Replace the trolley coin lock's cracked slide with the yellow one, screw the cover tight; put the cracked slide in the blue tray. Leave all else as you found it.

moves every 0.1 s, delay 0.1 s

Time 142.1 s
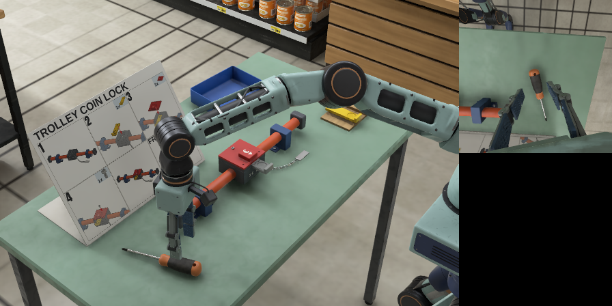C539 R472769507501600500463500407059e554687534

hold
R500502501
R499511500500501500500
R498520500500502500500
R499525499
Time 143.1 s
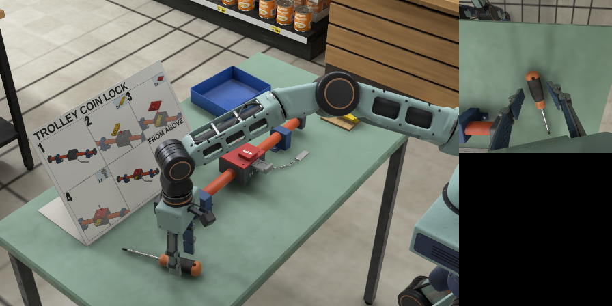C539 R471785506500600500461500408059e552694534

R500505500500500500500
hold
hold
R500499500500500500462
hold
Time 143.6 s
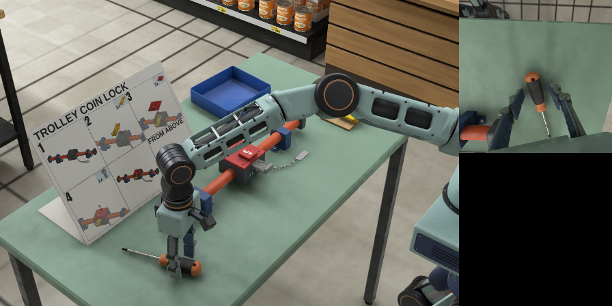C539 R471786507500600500461500408055e552694534

hold
hold
hold
hold
hold
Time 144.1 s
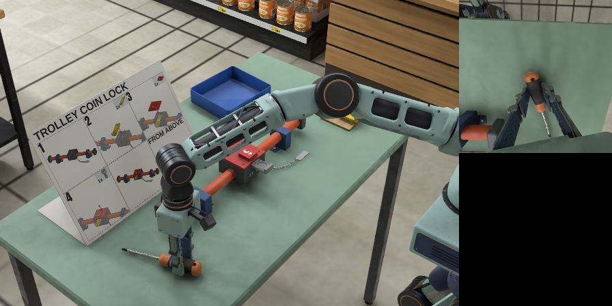C539 R471786507500600500461500408032e552694534

hold
R500486500
R500470500
R500455499499501501500
R501450498497504502500e510477507
R503454495492512506500
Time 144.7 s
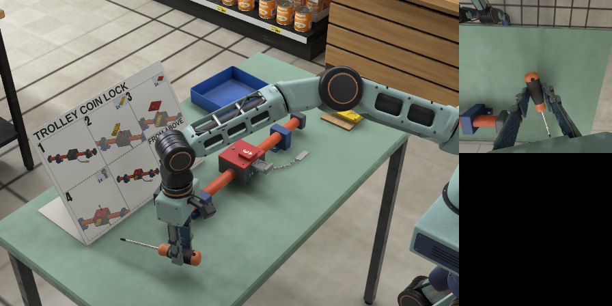C539 R471769506498600498458498409032e555686535

R506462493486520509500
R508475491482524510500
R508486490480525510500
R507491489478525509500
R508490489476525508500
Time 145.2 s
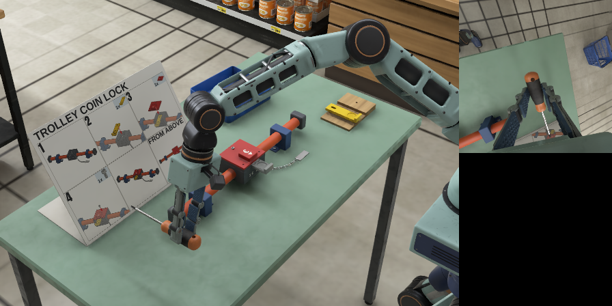C539 R475756501474593473429463440032e571667552

R508490489474524506500
R508490490473522505500
R507491490472521504500
R507491490471520502500
R507491490470518501500
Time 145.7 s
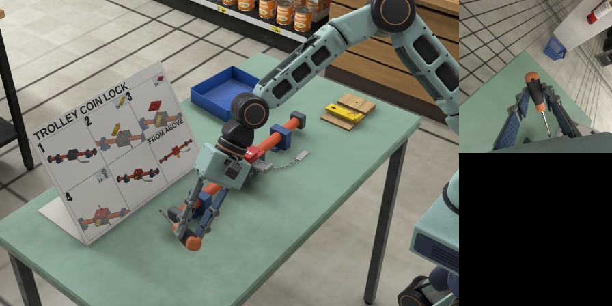C539 R479751495449569449420440498032e583664568

R507491491469516500500
R508490491468514500500
R508489491468512499500
R507490491467510499500
R507490491467508498500
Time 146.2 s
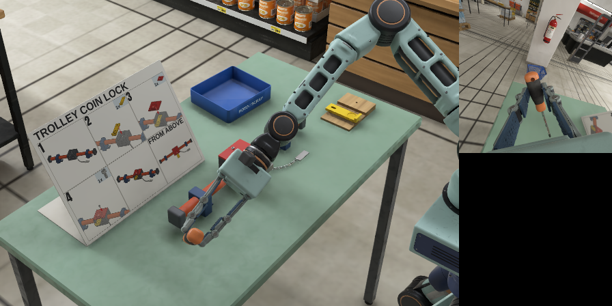C539 R483746490434534433426457551032e588692594

R507491491468506498500
R508492492470504498500
R506497493474502498500
R505503494477501498500
R504511495483500499500
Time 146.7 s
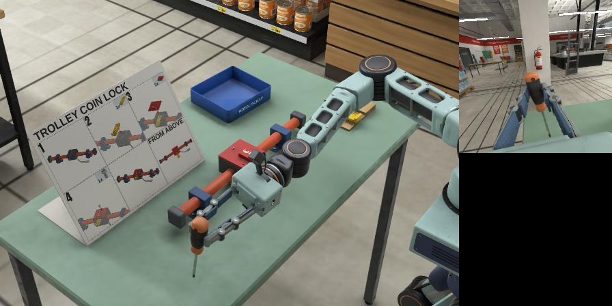C539 R486743486429501429430493571032e593740602

R503516497489500500500
R502517498
R501515499
R500509500500500499500
hold
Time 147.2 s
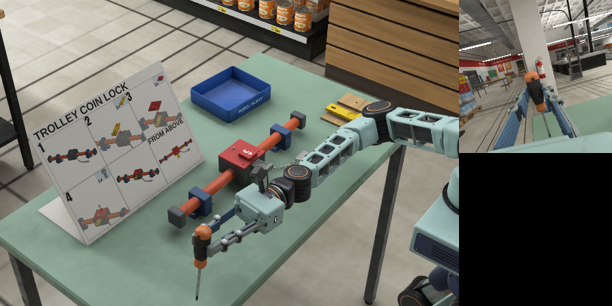C539 R487751485429493430430500571032e597758597

hold
hold
hold
hold
R501500499
hold
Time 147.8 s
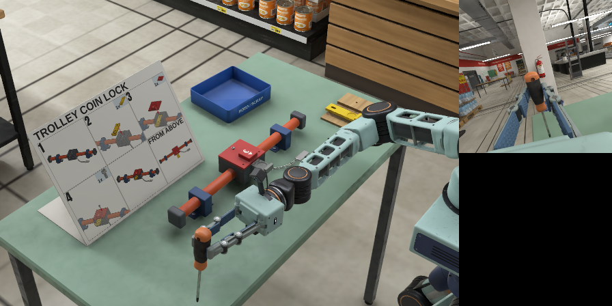C539 R487751485429494430430500571032e597758598

hold
hold
R500501500
R500503500
R500505500
R500506500
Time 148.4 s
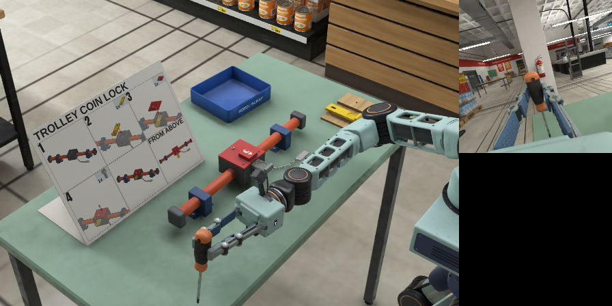C539 R487752484429494430430500571032e598759597

R500506500
R500505500
R500505500
R500505500
R500505500
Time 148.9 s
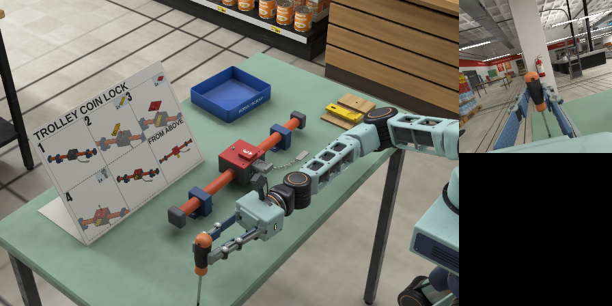C539 R488755485429493430430500571032e599762596

R500500500
hold
hold
hold
hold
hold
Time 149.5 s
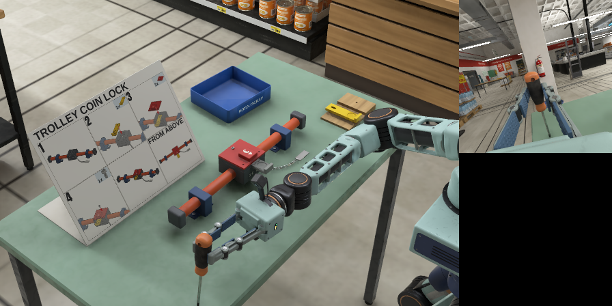C539 R487755485429494430430500571032e599762596

hold
R500502500
R500503500
R500503500502500498500
R499503499506500494500
R499503499510499490500
R499504499513500487500
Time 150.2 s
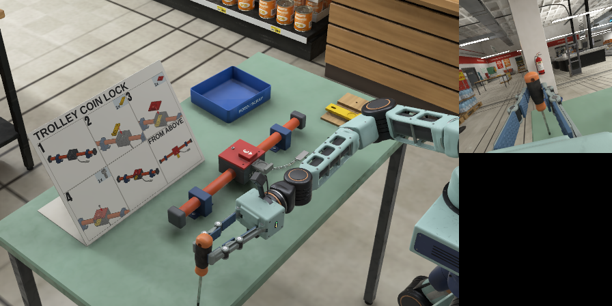C539 R488754484430506429429500570032e594747600

R499505500515500485500
R499506499515500485500
R499508499515501485500
R499509499515501485500
R499509498515501484500
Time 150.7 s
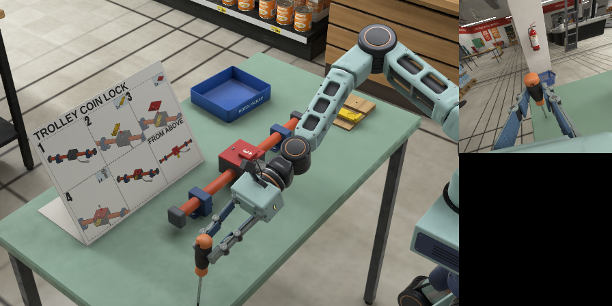C539 R487753484435540435429499570031e584694593

R499510499515501483500
R499509499515501483500
R500510499516500483500
R500509498516500483500
R500509498515501483500
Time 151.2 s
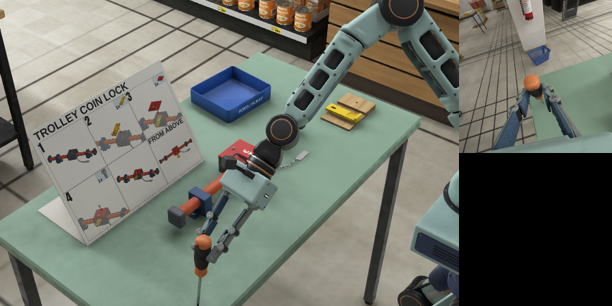C539 R487752484448568448429499570031e585655557

R500508498515501484500
R501508497515500484500
R502509498516500484500
R501509498516501484500
R501510499515501484500
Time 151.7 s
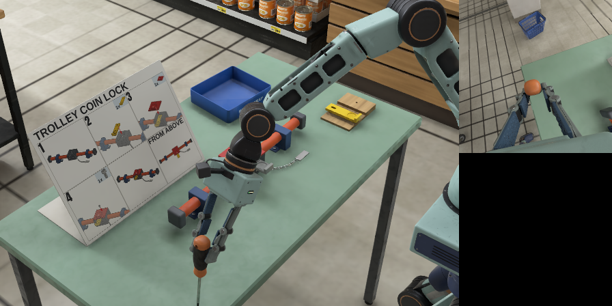C539 R486751483470591471429499571031e584649527

R501510499515500483500
R501510499515500483500
R502510498514500485500
R502510498509500491500
hold
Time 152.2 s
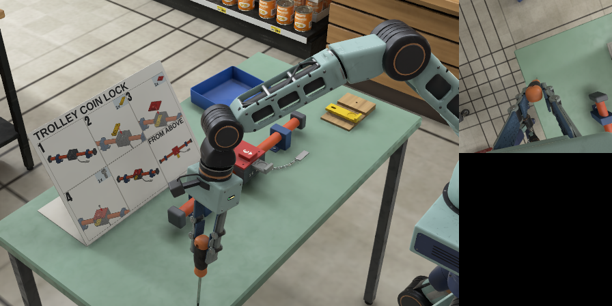C539 R485750482488599490430498571031e574658514

R502510501
hold
R501506500
R501492500
R501474500
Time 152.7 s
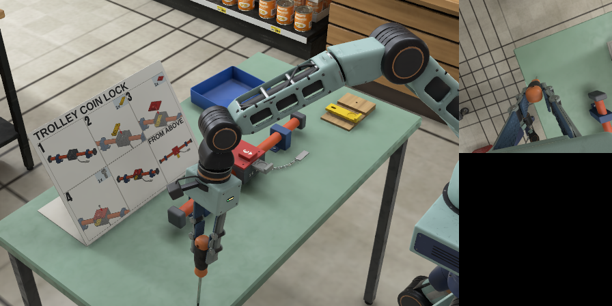C539 R485748483490599491430500571031e574658514

R500452500500499499500
R501444503500502499500
R501444511499511498500
R503454521498523497500
R505473534498536496500
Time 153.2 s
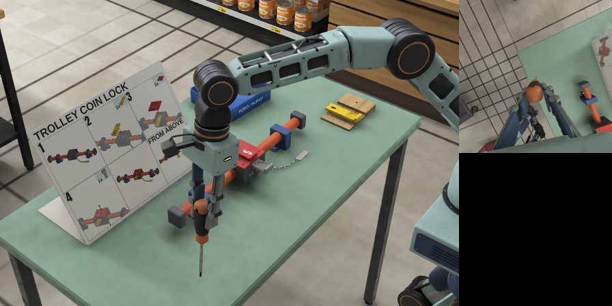C539 R486722487491599491443502582031e578654516

R506491543497545495500
R506499545497548495500
R506500546497549495500
R507500546498549494500
R507500545498548494500
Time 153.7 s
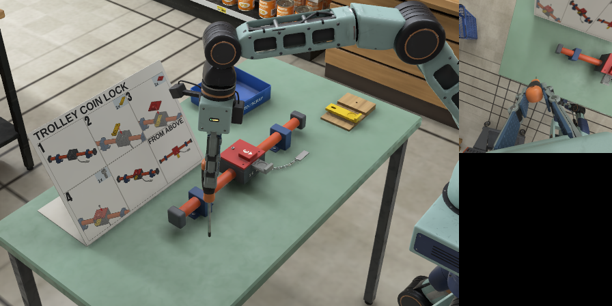C539 R491720514493600493537509593031e583650521

R507501545498548495500
R507501545499548496500
R506500546499549496500
R506500545499549496500
R507500546499550496500
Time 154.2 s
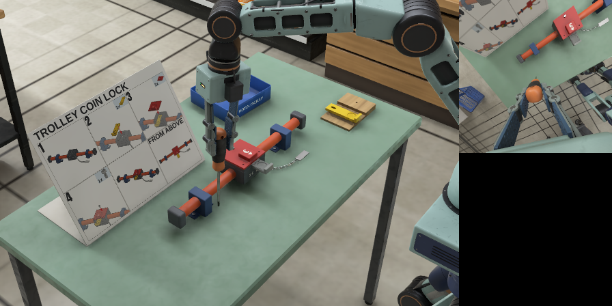C539 R494720536495600495593507536031e584649525

R507500546499549496500
R507500546500549497500
R506500547500550497500
R507500545500549497500
R507500546500549497500e490508507
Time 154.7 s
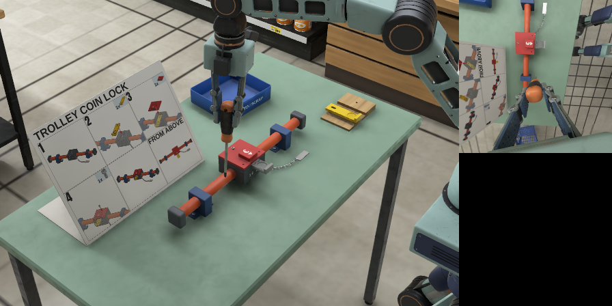C539 R498720560497600497585501447031e582651530

R506500545501549498500e489509508
R506500544501547498500e489510510
R506500542501545498500e489511512
R506501539501542499500e490511513
R505504534501536499500
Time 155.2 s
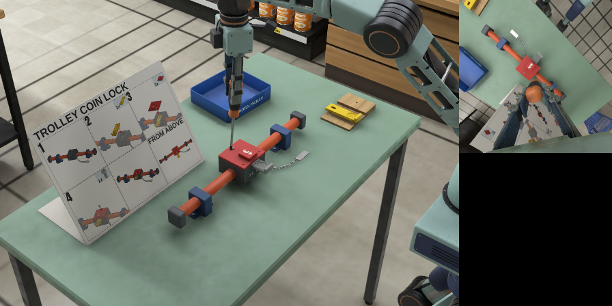C539 R502720585500600499507499400031e576656536

R504508527501529499500
R503514520501522500500
R502517512501514500500
R501515505
R500512501
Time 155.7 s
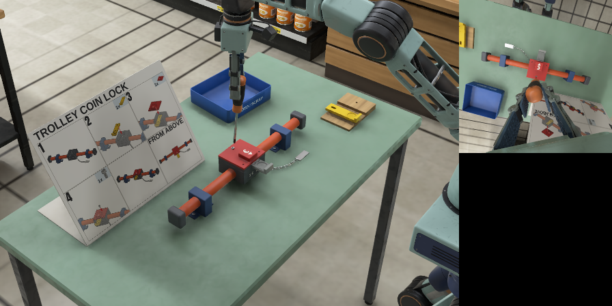C539 R503728593500600501479501402031e573660539

R500507499500500500500
hold
R500499500
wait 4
R499500501
hold
